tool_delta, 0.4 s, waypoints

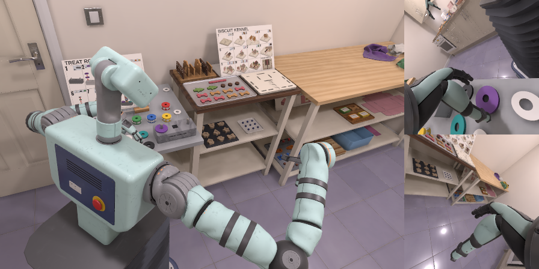R 395 674 600, 0 100 0, 53 0 85, 81, tips 13 -10 103, 18 89 104, 3 90 105. L -274 891 945, 1 100 0, -95 1 33, 76, tips 13 5 104, 20 -83 105, 6 -83 105. Base. Camera 942, 5 65 75, 100 -8 0

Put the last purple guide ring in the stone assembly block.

R500500500500500500500t500500500i500500500 L501500510500500500499t500500500i500500500m500500500 B500500500
